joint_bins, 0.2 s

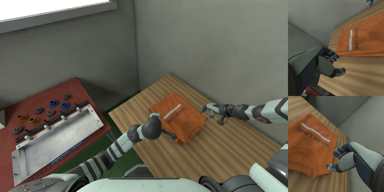R joints 141 39 -26 114 -24 0 -62, 438 -375 187, -2 4 -100, 94 33 -1, 35, tips 13 16 105, 18 63 106, 3 64 106, -11 63 102. L joints 20 -2 129 125 22 110 -114, 362 -75 214, -1 -10 -100, -99 14 0, 35, tips 13 -15 104, 18 -63 105, 4 -63 105, -10 -64 102. Torso joints 839. Base. Head 0 52. Camera 129 -2 765, 61 0 -79, 0 -100 0

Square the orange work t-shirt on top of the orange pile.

137 131 114 133 123 125 119 112 128 128 128 128 128 128 128 128 128 128 128 128 128 128 128 128 128 128 128 112 128 128 128 128 128 128 128 128 128 128 128 128 128 128 128 128 128 128
